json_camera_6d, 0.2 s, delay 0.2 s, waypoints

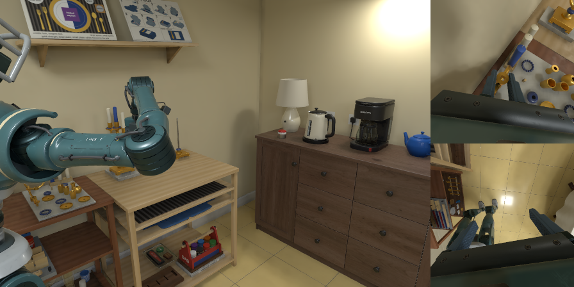R -208 41 881, 1 96 29, 88 13 -46, 110. L -993 157 1578, 31 49 81, 90 11 -42, 23. Base. Camera 696, -2 -96 -28
{"right": {"position": [-0.208, 0.041, 0.881], "rotation": [0.474, -0.258, 0.842, 0.880, 0.125, -0.458], "gripper": 0.110}, "left": {"position": [-0.993, 0.157, 1.578], "rotation": [0.297, -0.865, 0.406, 0.902, 0.114, -0.417], "gripper": 0.023}, "base": [0.000, 0.000, 0.000]}

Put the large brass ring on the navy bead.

{"right": {"position": [-0.208, 0.041, 0.881], "rotation": [0.475, -0.257, 0.841, 0.880, 0.122, -0.460], "gripper": 0.110}, "left": {"position": [-0.993, 0.115, 1.566], "rotation": [0.291, -0.865, 0.409, 0.902, 0.106, -0.419], "gripper": 0.011}, "base": [0.000, 0.000, 0.000]}
